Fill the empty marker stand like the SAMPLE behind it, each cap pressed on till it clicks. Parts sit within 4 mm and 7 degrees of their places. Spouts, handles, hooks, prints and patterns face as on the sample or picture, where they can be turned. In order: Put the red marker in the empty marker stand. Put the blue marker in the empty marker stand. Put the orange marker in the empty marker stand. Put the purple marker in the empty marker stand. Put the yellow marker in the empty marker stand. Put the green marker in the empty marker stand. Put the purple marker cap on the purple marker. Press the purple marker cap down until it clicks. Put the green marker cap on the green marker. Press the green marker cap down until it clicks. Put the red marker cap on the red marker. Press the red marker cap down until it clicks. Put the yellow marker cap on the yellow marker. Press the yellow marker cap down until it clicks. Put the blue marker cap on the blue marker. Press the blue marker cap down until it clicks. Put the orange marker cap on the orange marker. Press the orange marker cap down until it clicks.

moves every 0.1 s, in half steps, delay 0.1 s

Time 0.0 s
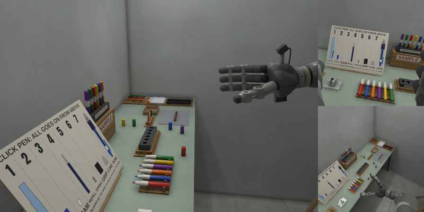C518 R554543421401516505504494600152t500408676i530590678m500590678r470590678e628455356

hold
Rr500503499
Rr500513494
Rr500520490
Rr500528482
Rr500522485
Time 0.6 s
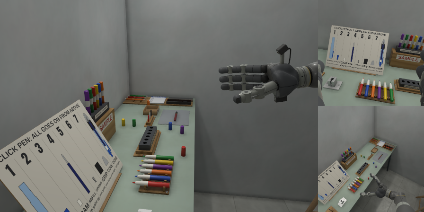C518 R554543421401516505504494600152t500408676i530590678m500590678r470609669e628455356

Rr500515489
Rr500507494
hold
Rt500501500i500499500m500499500
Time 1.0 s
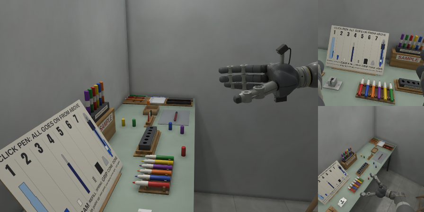C518 R554543421401516505504494600152t500407676i530590678m500590678r470622660e628455356

R496502501499502496500t500509500i500491500m500491500
R493508504496506491500t500512500i500488500m500488500
R486516503490514482500t500511500i500489500m500489500
R479522506486522472500t500509499i500490499m500490499
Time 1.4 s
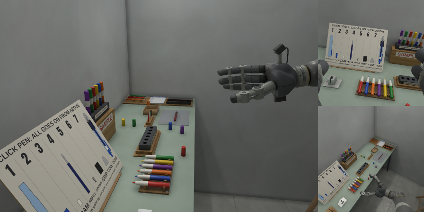C518 R553545422402521508507496600140t500417677i530580679m500580679r470620661e627455355

R476524503483526467500t500508499i500489499m500489499
R477528499480530461500t500507500i500489500m500489500
R483524495482530461500t500506500i500488500m500488500
R490518490484528464500t500507500i500488500m500488500
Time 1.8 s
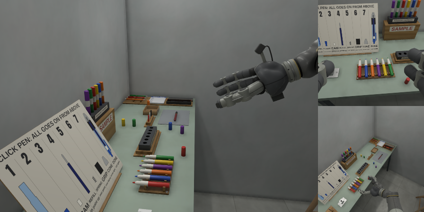C518 R548551423414546521527507596118t500426676i530567678m500567678r470620661e627452340

R493514487485524468500t500508500i500488500m500488500
R495512485488520472500t500509500i500488500m500488500
R499510484488520474500t500509500i500488500m500488500
R500508482489518476500t500510500i500488500m500488500
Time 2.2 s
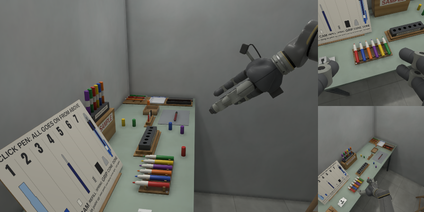C518 R547555420431567528545508589095t500434676i530553678m500553678r470620661e628452328

R500506480489518476500t500510500i500488500m500488500
R503506477487518476500t500511500i500488500m500488500
R507506474487518478500t500510500i500488500m500488500e481504469
R507506474487518478500t500510500i500488500m500488500
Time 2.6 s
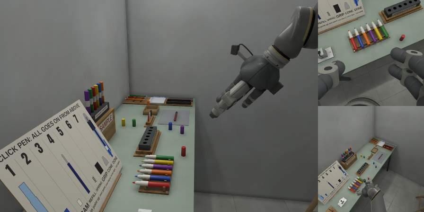C518 R548557415448580530558507581070t500445676i530538678m500538678r470620661e627452321

R509506467486520474500t500511500i500488500m500488500
R514506458484522471500t500512500i500488500m500488500
R516504462486520472500t500512500i500489500m500489500
R513502473490514480500t500513500i500495500m500495500
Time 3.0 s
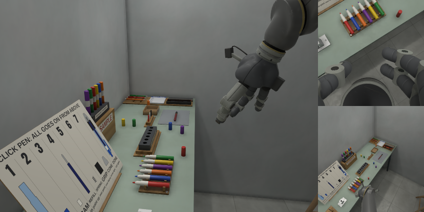C518 R551558406472592527572501570041t500459676i530523678m500523678r470620661e621454313

R507502486494508489500t500513500i500496500m500496500
Rt500513499
Rt500513499
Rt500505498i500495498m500495498r500503497
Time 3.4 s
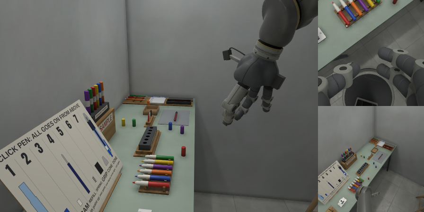C518 R552558405477594526574500567025t500471676i530519678m500519678r470620661e619454312

Rt500504500i500500499m500500499r500504496
Rt500503499i500498499m500498499r500504496 B501500496
Rt500509498i500495499m500495499r500501499 B504500486
Rt500501500i500501501m500501501r500505495 B509500472
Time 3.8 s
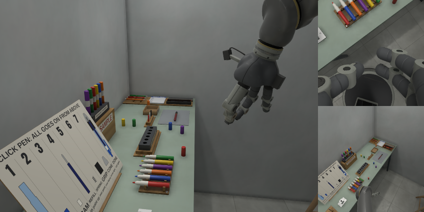C518 R553558405477594526575500566017t500477675i530517677m500517677r470619662e619454312

Rt500504499i500497500m500497500r500503497 B513500458
R501500504t500499501i500504501m500504501r500508493 B517499447
R502500502t500499501 B519499438
Rr500505496 B521499433
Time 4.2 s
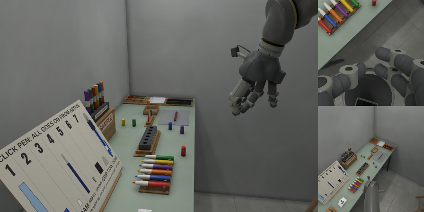C518 R563558422481594529583500555013t500480675i530516677m500516677r470621661e617454319

Rr500502498 B522499429
R502500500 B523498428
R502500502 B522498429
B521499435
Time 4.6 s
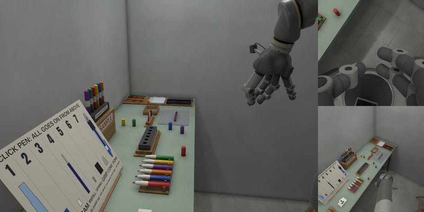C518 R585558445488594532593500536017t500479675i530519678m500519678r470624657e614454332

B518499444
B515499452
B511499463
R498498498 B508500476
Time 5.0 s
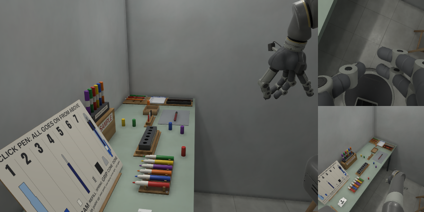C518 R604558459493594533598500520017t500479675i530519678m500519678r470625657e614454344

B504500490
R497500496 B505500498
B511500501
B521500501
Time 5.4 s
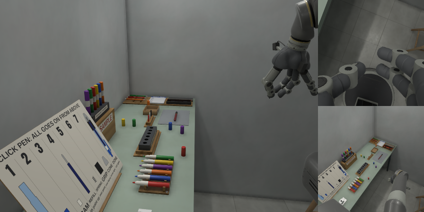C518 R607558461494594534599500517017t500479675i530519678m500519678r470625657e614454347

B530500501
B539500500
R500500502 B546500500
B553500500
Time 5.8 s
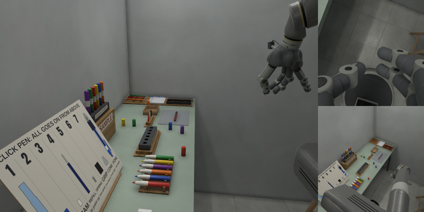C518 R608558476494594534599500517017t500479675i530519678m500519678r470625657e615454359

B558500500
B562500500
B565500501
B567500501
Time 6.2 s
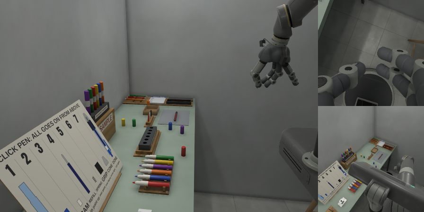C518 R611558502494594534599500517017t500479675i530519678m500519678r470625657e618454385

B568500500
B567500500
B566500500
B562500500
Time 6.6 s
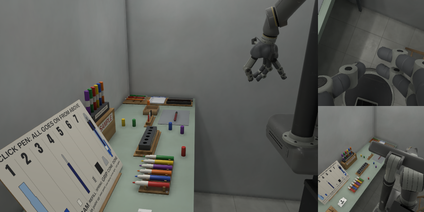C518 R613558532494594534599500517017t500479675i530519678m500519678r470625657e621454414

B558500500
B552500500
B545500500
B538500500
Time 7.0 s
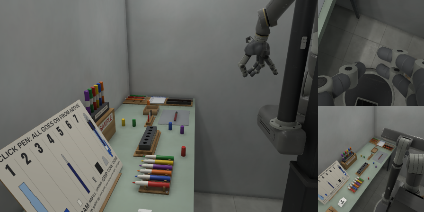C518 R616558557494594534599500517017t500479675i530519678m500519678r470625657e623454440

B530500500
B521500500
B512500500
B504500501
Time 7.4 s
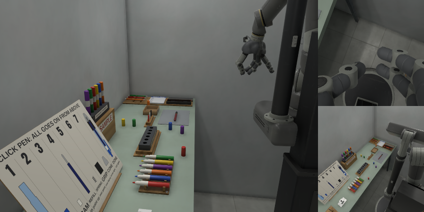C518 R617558569494594534599500517017t500479675i530519678m500519678r470625657e624454454

B500500505
B501500511
B502500519
B503500526
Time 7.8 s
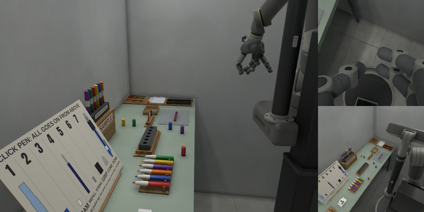C518 R613558569493594534598500520017t500479675i530519678m500519678r470625657e624454455

B504500533
R498500498 B505500539
R498500500 B505500546
B506500551
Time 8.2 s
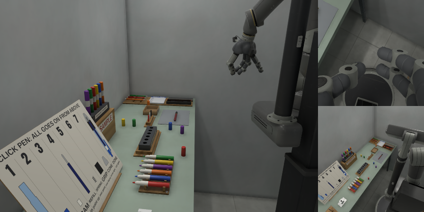C518 R601558567490594533595500530017t500479675i530519678m500519678r470625657e624454455

B506500557
B507500561
B508500566
B508500570
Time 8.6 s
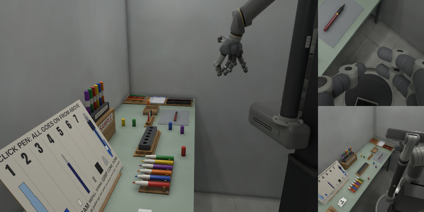C518 R581558561484594530589500546017t500479675i530519678m500519678r470625657e624454455

R498500500 B508500574
B509500576
B509501579
B509501581
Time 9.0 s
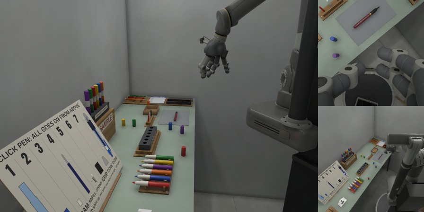C518 R558558548478594526576500565017t500479675i530519678m500519678r470625657e623454455

B510501583
B510501583
B510501583
B509501583
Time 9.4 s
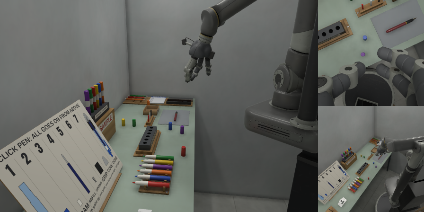C518 R536558528472594520557500582017t500479675i530519678m500519678r470625657e623454454

B509501581
B509501580
B509501577
B509501574
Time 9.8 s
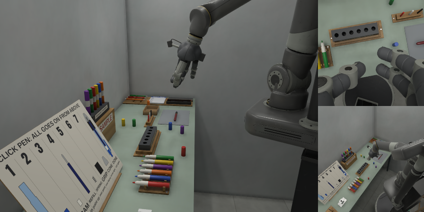C518 R520558504468594512534500594017t500479675i530519678m500519678r470625657e622454454

B508501570
B508500566
B507500562
B507500558
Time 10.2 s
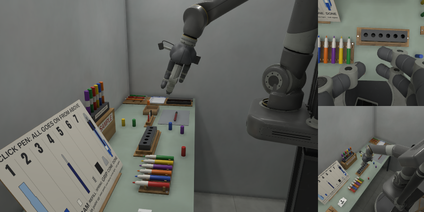C518 R511558478466594504511500599017t500479675i530519678m500519678r470625657e622454453

B506500553
B505500547
R500500502 B505500541
B504500534
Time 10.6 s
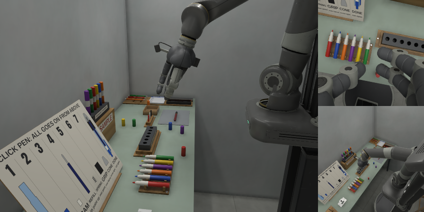C518 R508558462466594500498500600017t500479675i530519678m500519678r470625657e622454453

B503500527
B502500521
B502500514
R500500502 B501500507
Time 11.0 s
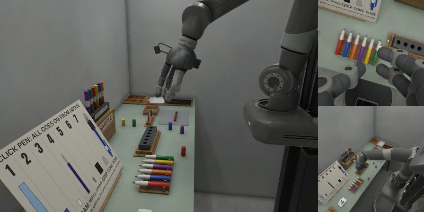C518 R508558453466594497490500600017t500479675i530519678m500519678r470625657e622454453

hold
hold
hold
hold
R494512491501502496500e477494519
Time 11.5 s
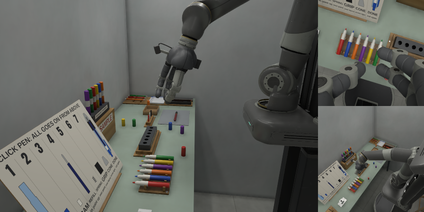C518 R508558452466594497489500599017t500479675i530519678m500519678r470625657e622454452

R488526482504504491500e451490539
R481534479505506487500
R479536476505508487500
R480536474505508487500
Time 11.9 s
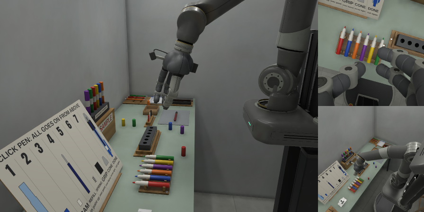C518 R505564449473596501493497600017t500479675i530519678m500519678r470625657e608452464

R480536474504506489500
R478538472505508487500e396520571
R477542470505508487500
R475546468507508484500
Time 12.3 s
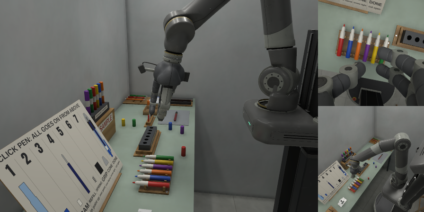C518 R501571444482598505498495600017t500479675i530519678m500519678r470625657e591454477

R475546470507508484500
R472552465506508482500
R469560458508510480500
R465566452510512478500
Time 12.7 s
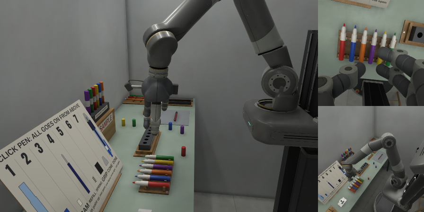C518 R496582437496599510503490599017t500479675i530519678m500519678r470625657e567464482

R463572451511514475500
R461576451511514475500e389602450
R461576451511514475500e402608443
R461572453509512476500
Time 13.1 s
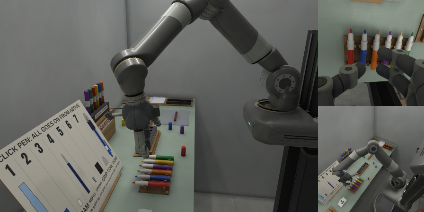C518 R488598426517597518511480597017t500479675i530519678m500519678r470625657e540484473

R471558461506510482500
R482538475504506489500
R490516490501502496500
R495504497
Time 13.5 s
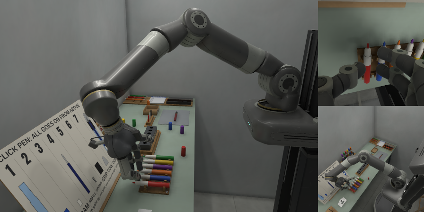C518 R482611418533592522514472595017t500479675i530519678m500519678r470625657e527504460

hold
hold
R501514504500500502500
R501530506
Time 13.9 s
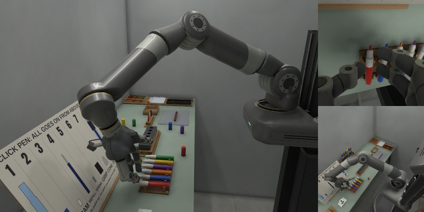C518 R481612417533592522514473595017t500479675i530519678m500519678r470625657e526505460

R502534508500500502500
R502532508
R502526508
R501520506
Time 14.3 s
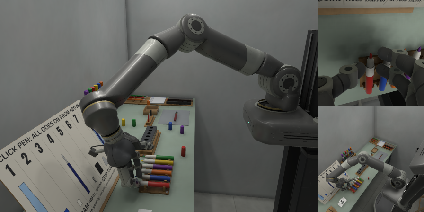C518 R482618419532592522515472595017t500479675i530519678m500519678r470625657e525507460

R501512504
hold
hold
Rt500503500i500496500m500496500
